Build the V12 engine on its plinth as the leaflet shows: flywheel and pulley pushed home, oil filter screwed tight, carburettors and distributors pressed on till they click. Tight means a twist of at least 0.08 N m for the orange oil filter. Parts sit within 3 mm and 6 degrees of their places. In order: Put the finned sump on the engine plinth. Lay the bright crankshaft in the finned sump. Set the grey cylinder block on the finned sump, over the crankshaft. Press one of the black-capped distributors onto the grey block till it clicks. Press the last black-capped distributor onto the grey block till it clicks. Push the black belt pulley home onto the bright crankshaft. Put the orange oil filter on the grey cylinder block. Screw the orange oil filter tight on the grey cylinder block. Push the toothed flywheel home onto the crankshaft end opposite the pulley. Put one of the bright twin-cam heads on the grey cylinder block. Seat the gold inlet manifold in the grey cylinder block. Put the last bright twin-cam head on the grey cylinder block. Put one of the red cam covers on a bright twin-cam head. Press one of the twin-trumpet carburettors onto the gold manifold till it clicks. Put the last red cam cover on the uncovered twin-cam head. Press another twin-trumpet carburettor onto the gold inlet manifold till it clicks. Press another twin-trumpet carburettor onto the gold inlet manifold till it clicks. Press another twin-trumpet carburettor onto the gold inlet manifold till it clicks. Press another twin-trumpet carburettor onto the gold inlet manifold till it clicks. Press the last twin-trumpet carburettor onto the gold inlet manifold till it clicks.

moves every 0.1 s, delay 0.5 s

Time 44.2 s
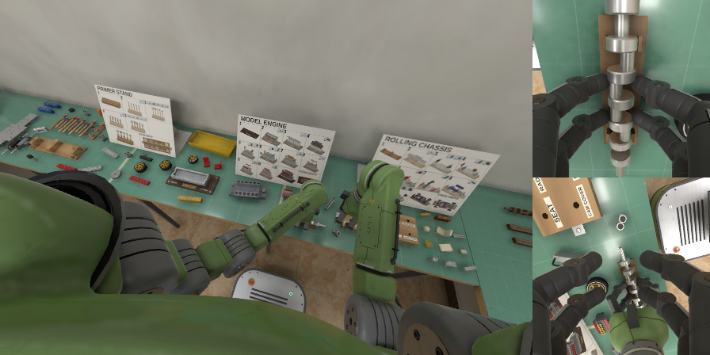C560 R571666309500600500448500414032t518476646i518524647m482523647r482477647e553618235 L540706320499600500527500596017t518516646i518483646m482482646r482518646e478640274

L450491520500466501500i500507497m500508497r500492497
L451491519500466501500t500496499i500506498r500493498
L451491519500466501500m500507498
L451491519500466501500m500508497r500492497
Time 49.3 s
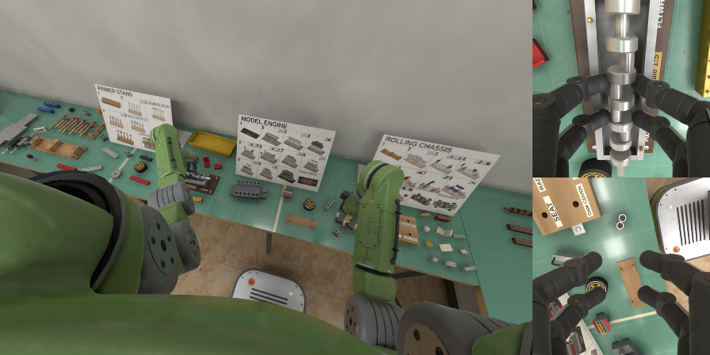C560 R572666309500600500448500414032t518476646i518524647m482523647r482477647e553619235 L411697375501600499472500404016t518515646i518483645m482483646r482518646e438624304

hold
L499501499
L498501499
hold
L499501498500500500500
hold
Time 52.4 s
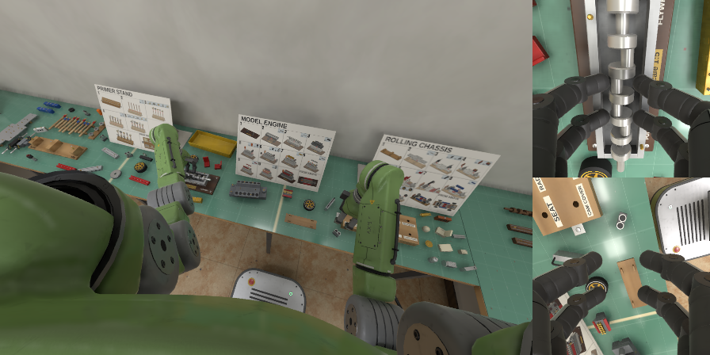C560 R572666309500600500448500414032t518476646i518524647m482523647r482477647e553619235 L410697375501600499472500404021t518518646i518481646m482481645r482520646e438624304

Lm500496501r500503501
Lm500496501
hold
L501499499t500504500i500497500m500494502r500505501
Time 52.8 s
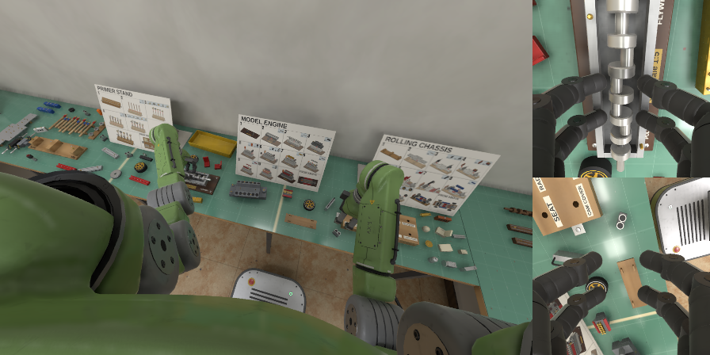C560 R572666309500600500448501414032t518476646i518524647m482523647r482477647e553619235 L410697375501600499472500404026t518522646i518479646m482479645r482523645e438624304

L503490498500501500500t500512500i500490500m500486501r500512501
L505479497500504500500t500515500i500485501m500479501r500518501
L513480496500516500500t500517500i500481501m500482500r500517500
L522489493500529500500t500516501i500480501m500484500r500517500
L528495492500536500500t500517500i500480500m500486500r500516500
L529497492500538500500t500515500i500483500m500487500r500514500
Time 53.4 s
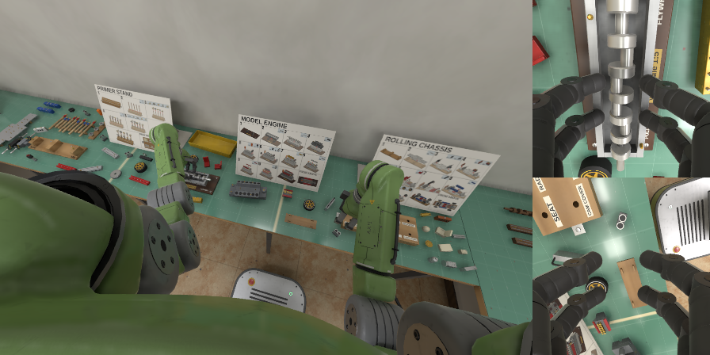C560 R572666309500600500448500414032t518476646i518524647m482523647r482477647e553619235 L411695374501600499471500404034t518526646i518477646m482473647r482528646e439624303

L530498492500538500500r500508500
L530498492499537500500
L529498492499537499500
L529498492500537499500
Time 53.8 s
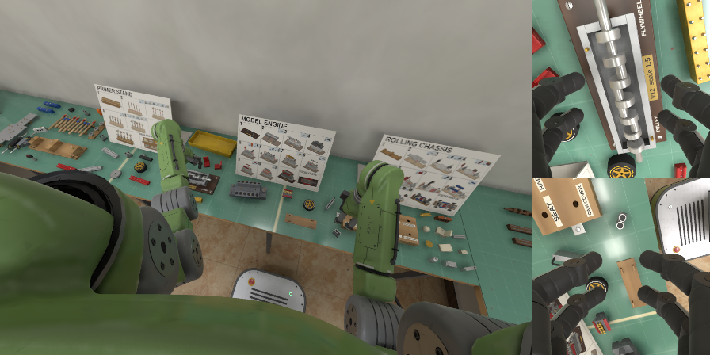C560 R572666309500600500448500414032t518476646i518524647m482523647r482477647e553618235 L417690373500600500444500417071t518544647i518457647m482454647r482546647e442625301

L530499492500537500500
L530499492500538500500
L530499492500538499500
L530500492500537499500
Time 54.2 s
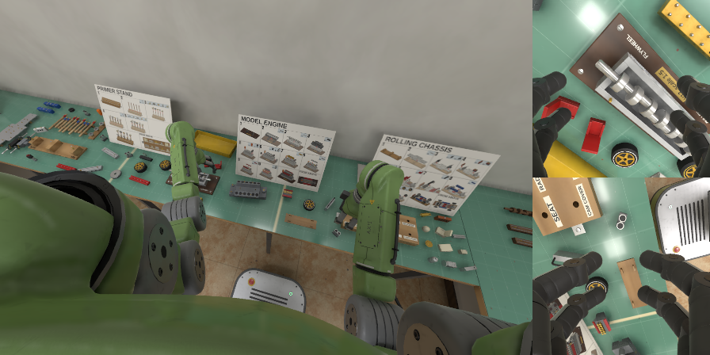C560 R572666309500600500448500414032t518476646i518524647m482523647r482477647e553619235 L431689369500600499406500467097t518557647i518444647m482443647r482556647e448629294

L529501492500537500500
L529502492500538500500
L529502492500538500500
Re500499501 L529503491499537499500e508508494
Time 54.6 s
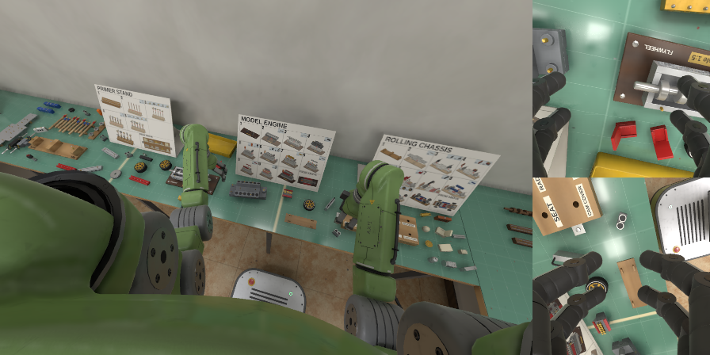C560 R572666309500600500448500414032t518476646i518524647m482523647r482477647e553619235 L444689366500600500403500523097t518557647i518443647m482443647r482556647e453631289

L529502492500537499500
L529502492500537500500
L528502492500536500500
L527503492500534499500
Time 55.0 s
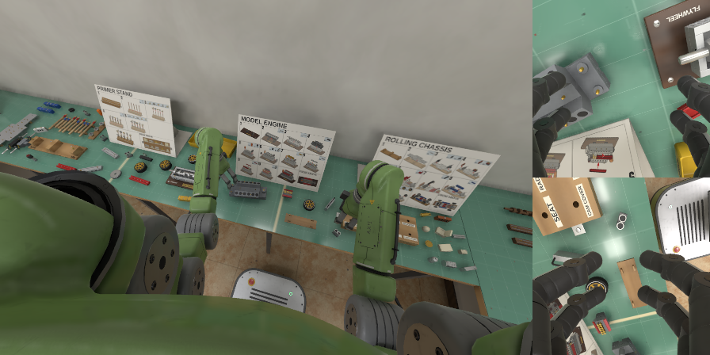C560 R572666309500600500448500414032t518476646i518524647m482523647r482477647e553619235 L457690363499600500430499572097t518557647i518443647m482443647r482556647e457634286

L522502494500528499500
L516501495500522500500
L509500497500513500500
hold
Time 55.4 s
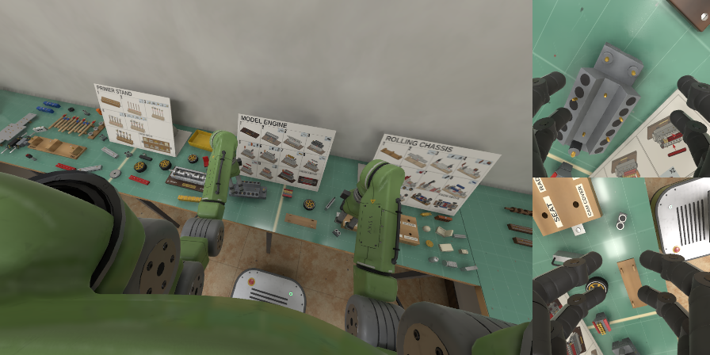C560 R572665309500600500448500414032t518476646i518524647m482523647r482477647e553617235 L468690360499600500472500596097t518557647i518443647m482443647r482556647e459635284

hold
hold
hold
hold
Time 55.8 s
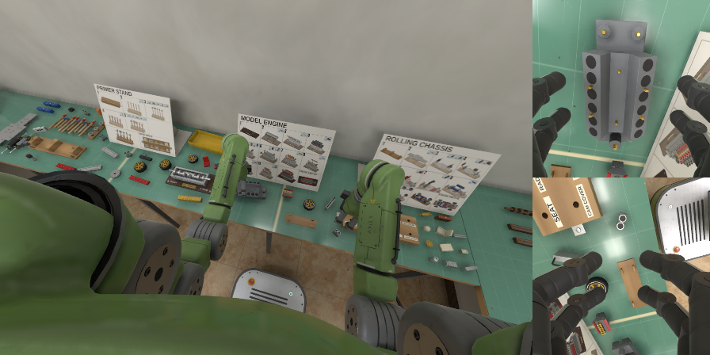C560 R571665309500600500448500414032t518476646i518524647m482523647r482477647e553617235 L476691357499600500511500599097t518557647i518443647m482443647r482556647e462637282

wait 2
Re500495501 L507507497e502495499
L514514495
L512519496
L506521498t500494500i500501500m500502500r500498500
L502520499t500491500i500507500m500507500r500493500
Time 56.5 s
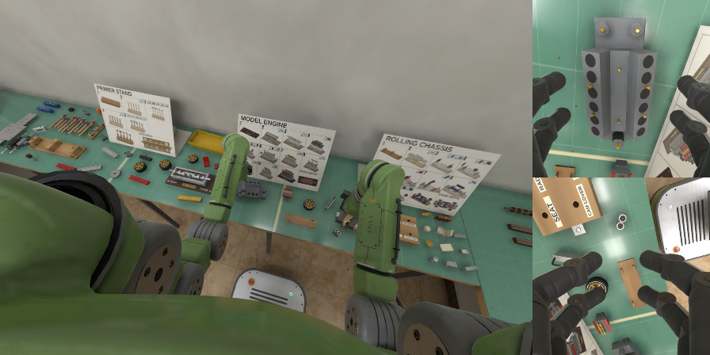C560 R571665309500600500448500414032t518476646i518524647m482523647r482477647e553617235 L477691357499600500512500599097t518557647i518443647m482443647r482556647e462637282

L500519499t500493500i500511500m500511500r500490500
L499517499t500498500m500504500r500496500
L499513499i500504500m500504500r500496500
L500507499i500502500m500503500r500497500
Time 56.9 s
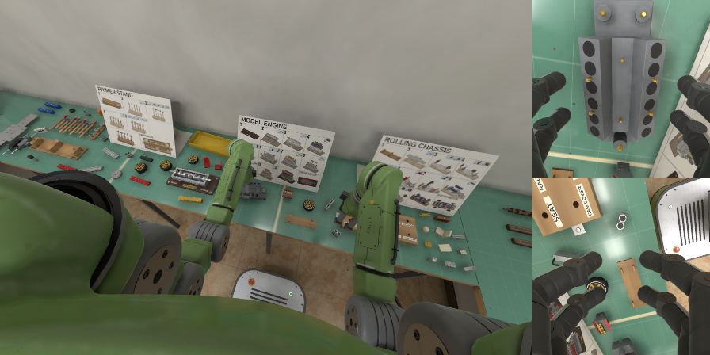C560 R571667309500600500448500414032t518476646i518524647m482523647r482477647e553618235 L481698356499600500512500599097t518557647i518443647m482443647r482556647e463638281

L500502499t500499500
Lt500496500
Lt500497500i500505500m500504500r500496500
Li500501500m500502500r500498500
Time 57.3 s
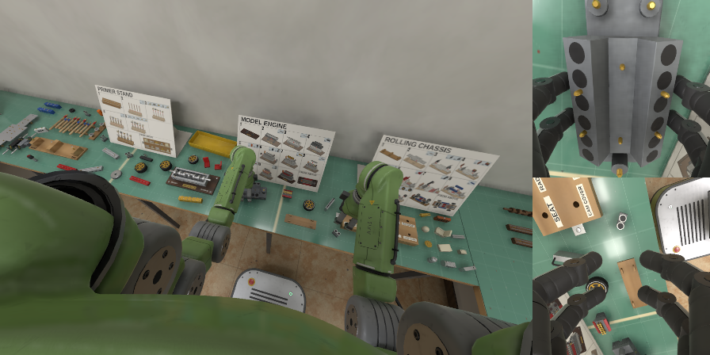C560 R571667309500600500448500414032t518476646i518524647m482523647r482477647e553618235 L481707356499600500512500599080t518549647i518453647m482451647r482549647e463639281

Lt500494500i500506500m500507500r500493500
Lt500489500i500510500m500511500r500489500
Lt500489500i500511500m500512500r500488500
Lt500499500i500501500m500502500r500498500
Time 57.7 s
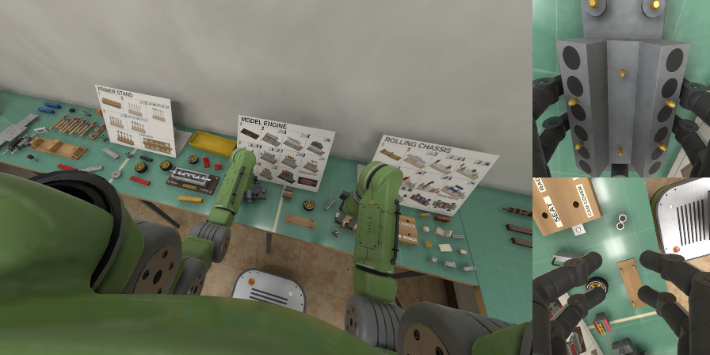C560 R571667309500600500448500414032t518476646i518524647m482523647r482477647e553618235 L481709356499600500512500599078t518548647i518454647m482454647r482546647e463640281

Lt500494499i500510498m500510498r500490498
Lt500484497i500523494m500523494r500478494
Lt500476494i500533489m500533489r500468489
L500496499t500479495r500471490
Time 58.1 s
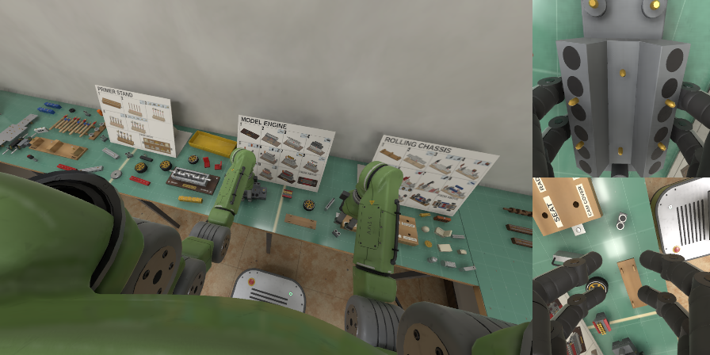C560 R571667309500600500448500414032t518476646i518524647m482523647r482477647e553618235 L481708356499600500512500599063t518540647i518461647m482462647r482538647e463640281

L499484500t500483496i500532490m500532490r500471491
L497471501500498500500t500486498i500531491r500472492
L491469504500486500500t500487498i500529492m500530491r500473492
L485474506500472500500i500528492m500529491r500474492
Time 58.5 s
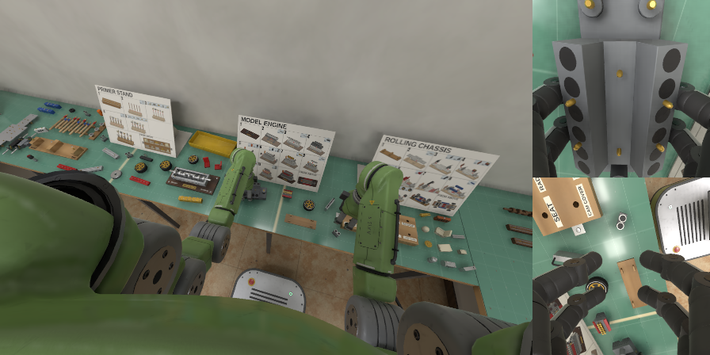C560 R571667309500600500448500414032t518476646i518524647m482523647r482477647e553618235 L481709356499600500512500599053t518534645i518465646m482466646r482532646e463640281

L481479508500465500500
L479482509500463500500t500487498r500475493
L477484509500462500500
L477483509500461500500
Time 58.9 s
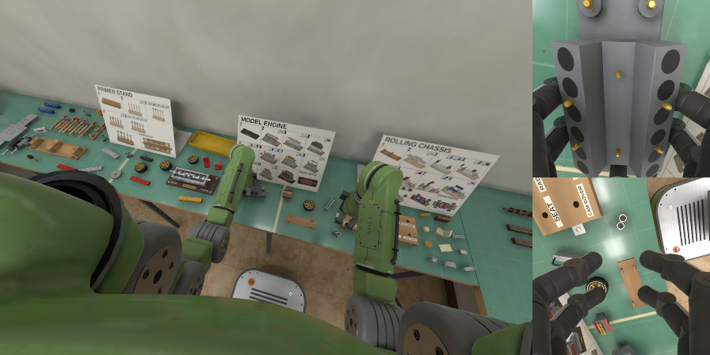C560 R571667309500600500448500414032t518476646i518524647m482523647r482477647e553618234 L479700357499600500503500600052t518533645i518465646m482466646r482532645e462638281

L478484508500462500500
L478484509500462501500
L479486511500462501500
L479487512500462500500
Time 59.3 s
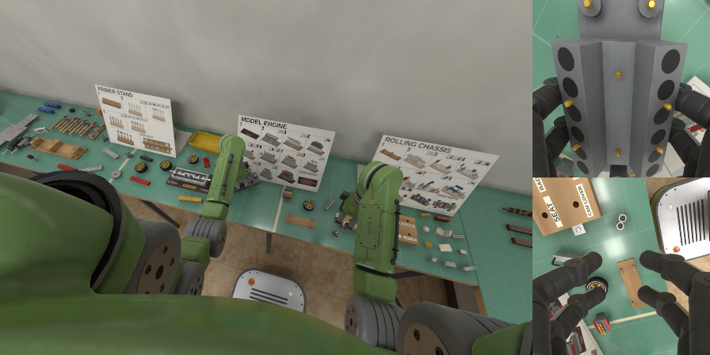C560 R572667309500600500448500414032t518476646i518524647m482523647r482477647e553618234 L470693361500600500451500587052t518533645i518465646m482466646r482532645e460635284

L479489513500462500500
L479491515500462501500
L480493517501462501500
L481494517501462500500
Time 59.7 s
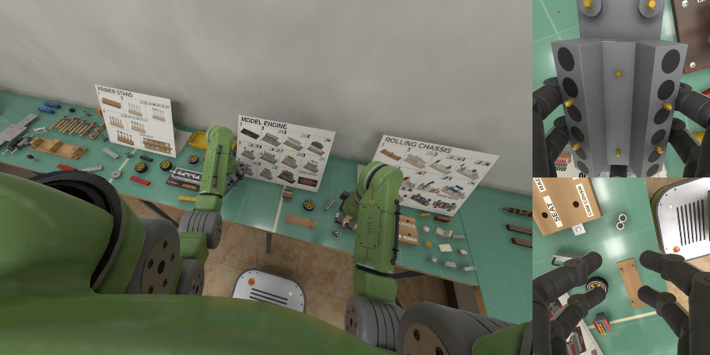C560 R572667309500600500448500414032t518476646i518524647m482523647r482477647e553618234 L461687365500600500411500546052t518533645i518465646m482466646r482532645e458630289

L481496518501462500500
L482497519501462500500
L482497520500462501500
L482497520500462501500
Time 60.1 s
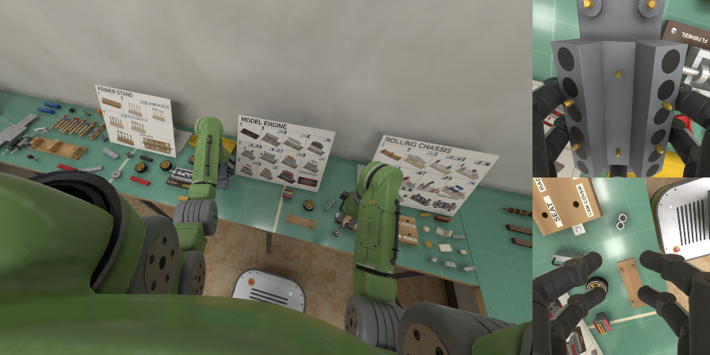C560 R572667309500600500448500414032t518476646i518524647m482523647r482477647e553618234 L452684372500600499401500490052t518533645i518465646m482466646r482532645e455626295

L482497519501463500500
L483498517501465500500
L486497514501471501500
L491496510501479501500
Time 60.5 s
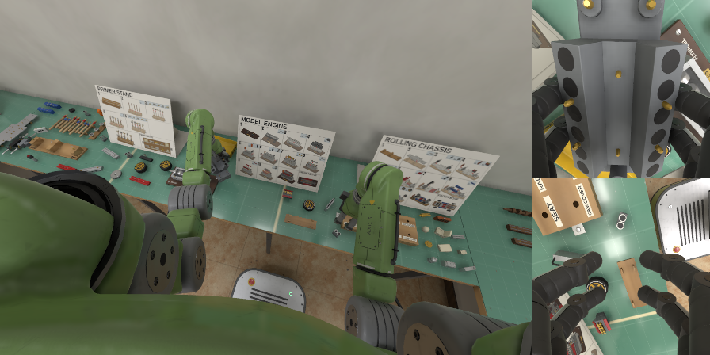C560 R572667308500600500448501414032t518476646i518524647m482523647r482477647e553618234 L444684381500600499422499437052t518533645i518465646m482466646r482532645e452620305

L495497505501489500500
hold
hold
hold
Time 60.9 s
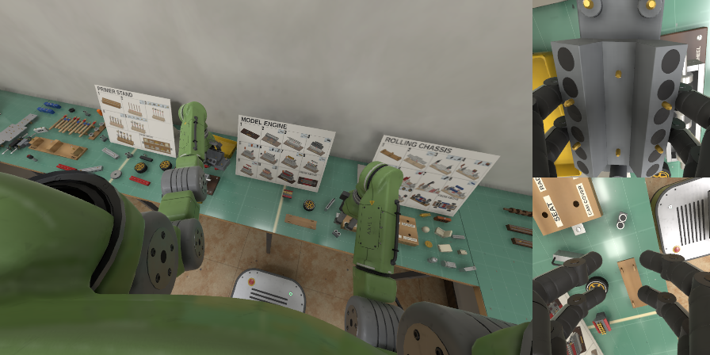C560 R572667308500600500448500414032t518476646i518524647m482523647r482477647e553618234 L437684389500600499463499407052t518533645i518465646m482466646r482532645e448614313

hold
hold
L502497498
hold
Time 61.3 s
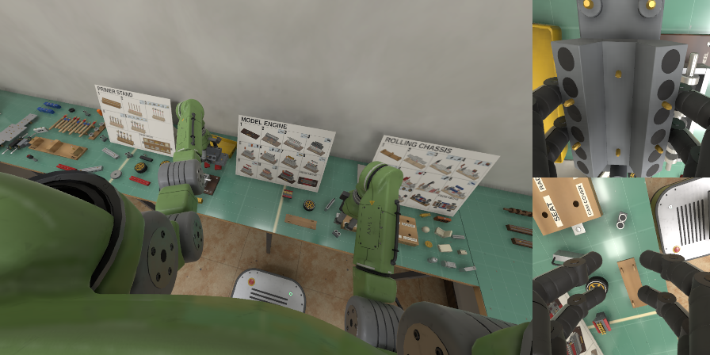C560 R572667308500600500448500414032t518476646i518524647m482523647r482477647e553618234 L435684391501600500472500404052t518533645i518465646m482466646r482532645e448612315

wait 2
L489499491
L478502483501500500500
L470505476
L466505474502500500500
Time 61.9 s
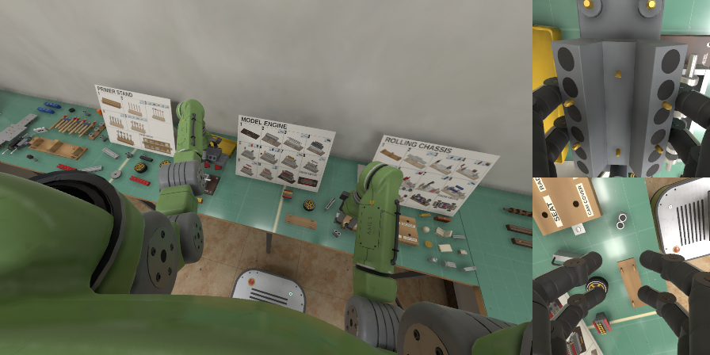C560 R572667308500600500448500414032t518476646i518524647m482523647r482477647e553618234 L436684390500600500472500404052t518533645i518465646m482466646r482532645e448613314

L466505474
L470505476501500500500
L477506481
L483507486
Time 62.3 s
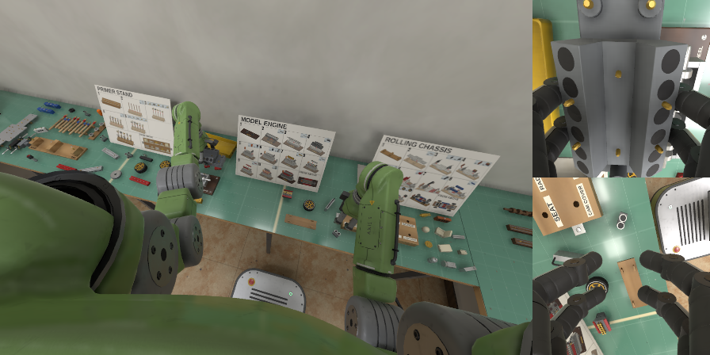C560 R571667308500600500448500414032t518476646i518524647m482523647r482477647e553618234 L429685386501600500472501404052t518533645i518465646m482466646r482532645e445616309

L490508492
L496510496
L499506498
Le501509498
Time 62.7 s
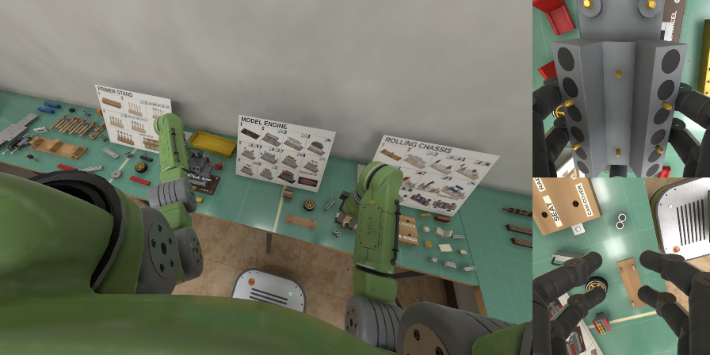C560 R572666309500600500448501414032t518476646i518524647m482523647r482477647e553618234 L416688377501600503472503404052t518533645i518465646m482466646r482532645e441620302

L501497498
L501497498501500500500t500488498
hold
hold
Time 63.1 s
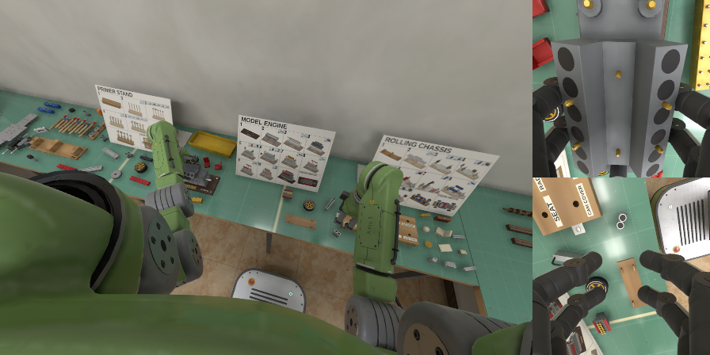C560 R572667309500600500448500414032t518476646i518524647m482523647r482477647e553618234 L411693374501600502472502404052t518533645i518465646m482466646r482532645e439621301

hold
hold
L501499499
L501501499
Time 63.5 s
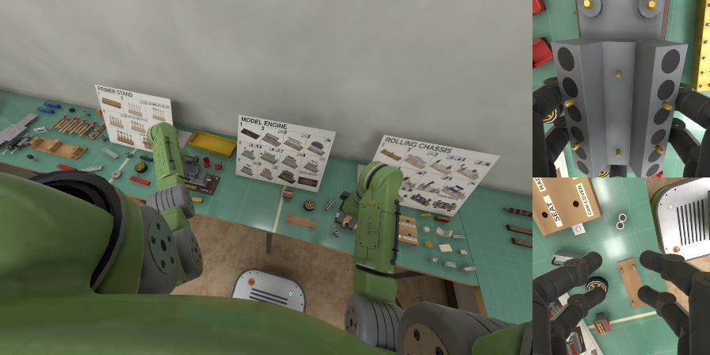C560 R572667308500600500448500414032t518476646i518524647m482523647r482477647e553618234 L411693374501600503472503404052t518533645i518465646m482466646r482532645e440623300

L501503499
L501503499
L501503499
L501502499
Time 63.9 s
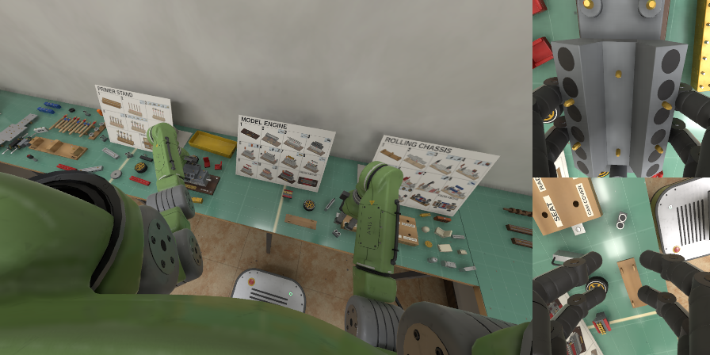C560 R572667308500600500448500414032t518476646i518524647m482523647r482477647e553618234 L411693374501600503472503404052t518533645i518465646m482466646r482532645e440623300

L501497499
hold
L500498499
hold
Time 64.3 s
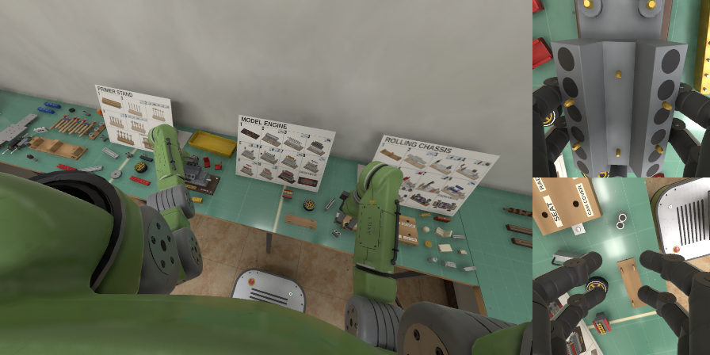C560 R572667308500600500448500414032t518476646i518524647m482523647r482477647e553618234 L411695374501600503472503404052t518533645i518465646m482466646r482532645e440623301

hold
hold
Lm500528491r500476493
L501499499t500494499i500514497m500514497r500488497
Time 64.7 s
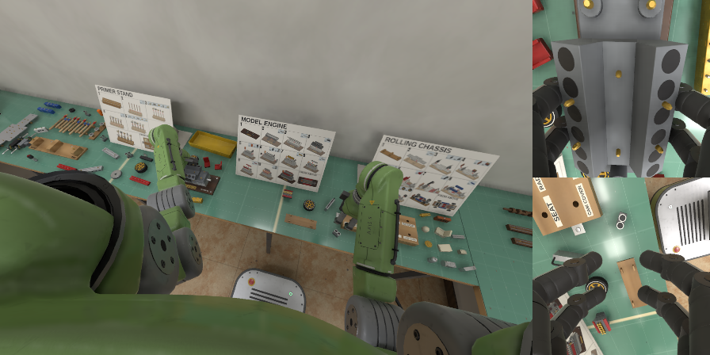C560 R572667309500600500448500414032t518476646i518524647m482523647r482477647e553618234 L411695374501600503472503404052t518533645i518465646m482466646r482532645e439623301

Lt500501500i500500501m500500501r500500501
Li500499500m500499500r500501500
Lt500501500i500498500m500498500r500501500
Lt500501500i500498500m500498500r500501500
Lt500502500i500497500m500497500r500503500
Lt500510501i500491500m500491500r500512501
Lt500518501i500487500m500487500r500516501
Lt500518501i500487500m500486500r500516501
Lt500509500
Lt500501500
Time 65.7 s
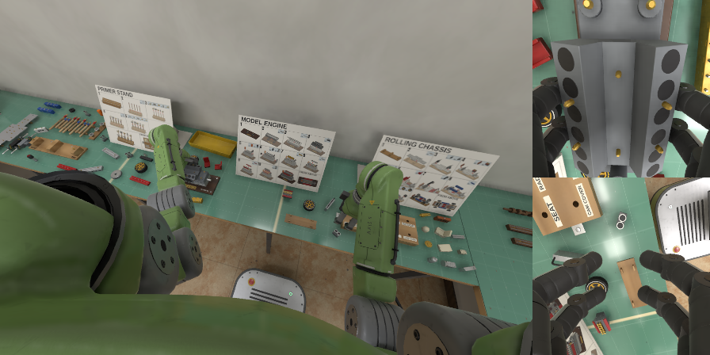C560 R572667309500600500448500414032t518476646i518524647m482523647r482477647e553618235 L411695374501600503472503404059t518537645i518462646m482463647r482535646e439623301

hold
hold
hold
R508506504 L500489498
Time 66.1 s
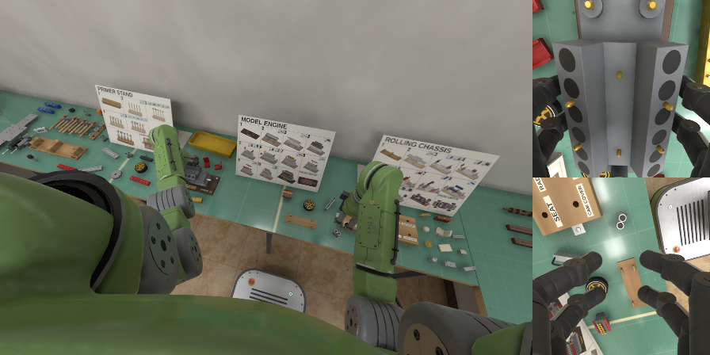C560 R572667309500600500448500414032t518476646i518524647m482523647r482477647e553618234 L411695374501600503472503404089t518554646i518450647m482450647r482550647e439623301

R520515512 L501474498
R532523516e509516523 L509467495500502500500e501494499
R539528515 L521469490499506500500e511495489
R539526507501490501500 L535478485499510500500e517501482
R533519498503475504500 L546488481499513500500t500497500i500501500m500501500
R527515489503465505500 L551496478499514500500t500491500i500506500m500506500r500495499
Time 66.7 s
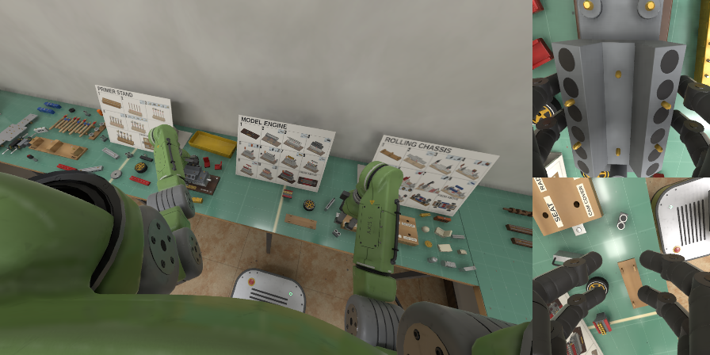C560 R573668309500600500448500414032t518476646i518524647m482523647r482477647e554618236 L411694374501600503472503404090t518553646i518447647m482447647r482553647e440623301

R525513482503462506500 L552497477499515500500t500486500i500512500m500512500r500490499
R525512480501462506500 L552497478498515499500t500490500i500512500m500512500r500489500
R525512479500461506500 L552498479498515499500t500494500i500512500m500512500r500488500
R525512479499461506500 L552497479499515500500t500498500i500512500m500512500r500488500
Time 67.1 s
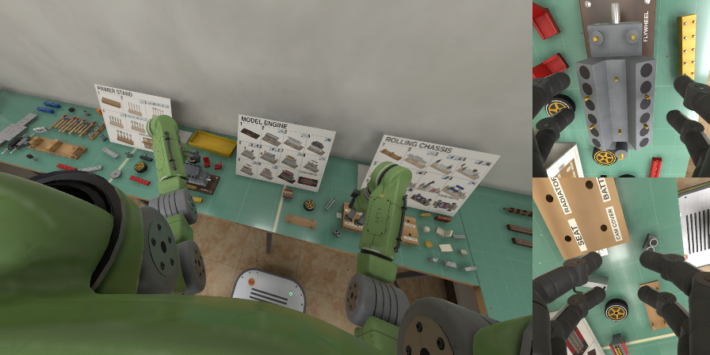C560 R589679315498600500458499409032t518476646i518524647m482523647r482477647e559623244 L422681369501600503462503408090t518553646i518447647m482447647r482553647e446623292

R525512480498461505500 L552496478499515500500t500497500i500512500m500512500r500488500
R524512480497462505500 L549492475499515499500t500493500i500512500m500512500r500488500
R522511479496463504500 L546487471498515499500t500488500i500505500m500506500r500489500
R519509482497468503500 L540482467498515500500t500488500i500505500m500505500r500495500
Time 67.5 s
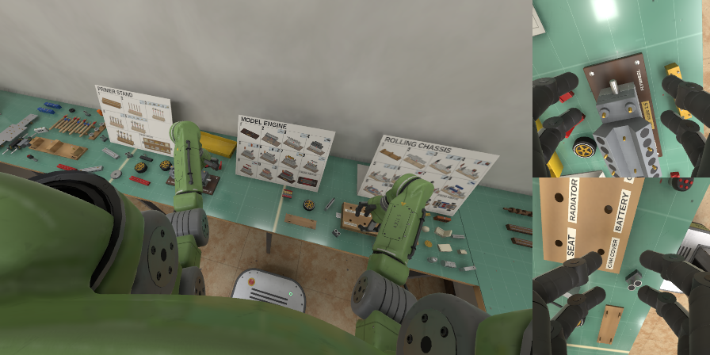C560 R599685308488599498513500401032t518476646i518524647m482523647r482477647e563621247 L443680361500600502443502418067t518541646i518458647m482458647r482544646e454624282

R515507486497475502500 L534478466499515500500t500493500i500501500m500501500
R509504491498484501500 L527478469499513499500t500495498i500513497m500513497r500490497e500493482
L520482475498510499500t500498500i500503500m500503500r500498500
L512489485498506499500t500494499i500508498m500508498r500492498
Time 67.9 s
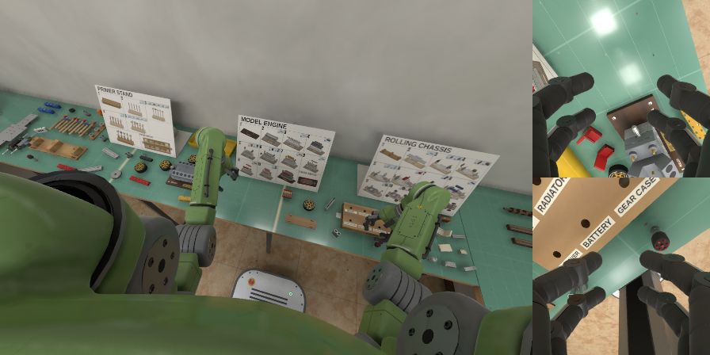C560 R609690300483598489559501419032t518476646i518524647m482523647r482477647e568619249 L462678352500600502428501430052t518537647i518470647m482469647r482532647e458624274

L505496494t500488497i500513496m500513496r500486496
Lt501500500i500499500m500499500r500500501
Lt500504501i500493502m500494502r500506502
L499500499500500500500
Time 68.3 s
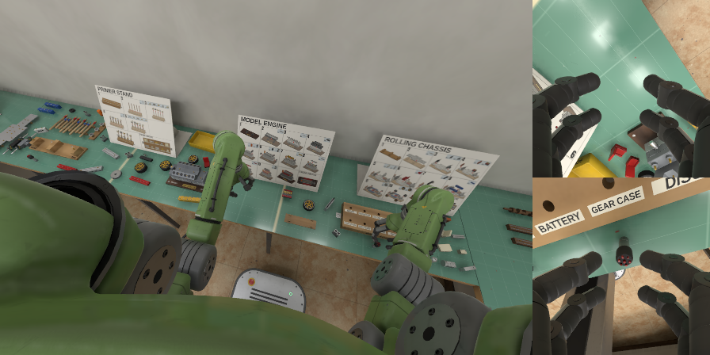C560 R615694294486597478585501448032t518476646i518524647m482523647r482477647e572617253 L478668337500600501415500448031t518525646i518478646m482478646r482523645e458621263

Lt500503501
R499501497
R495507491
R492512486 L500499499m500499500
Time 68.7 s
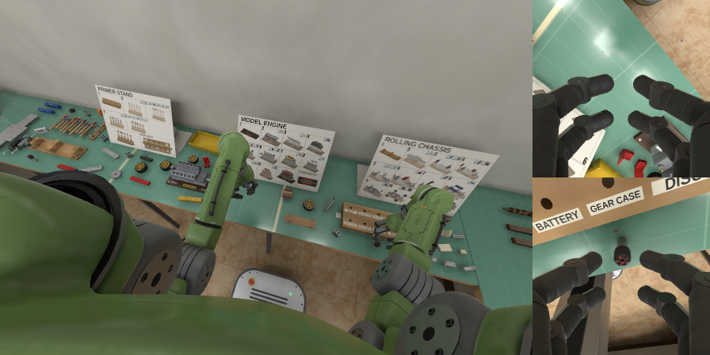C560 R615694294486597478585501448032t518476646i518524647m482523647r482477647e572617252 L480666335500600500413500451018t519519645i518485644m482485644r482515644e458620263

R493514487
R496514492
R497514496 L499500499
R498513498
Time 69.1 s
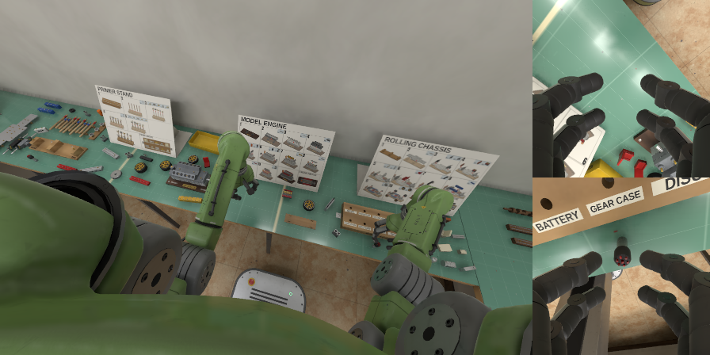C560 R615694293486597478585501448032t518476646i518524647m482523647r482477647e571618251 L480666335500600500413500451032t519524646i518476646m482477647r482523646e458620263

R499508499
hold
hold
Ri500499500m500499500r500501500
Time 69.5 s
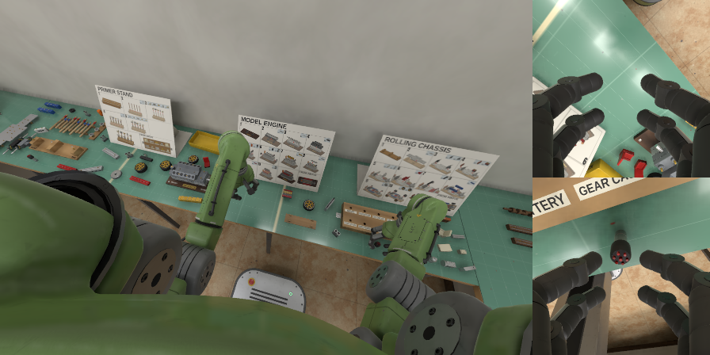C560 R613700289486597478585501448032t518476646i518524647m482523647r482477647e570620249 L480666335500600500413500451032t519524646i518476646m482476647r482523646e458620263

Rt500506500i500493500m500493500r500507500
Rt500512500i500488500m500488500r500512500
Rt500512500i500488500
Rt500504499i500493498m500493498r500507498
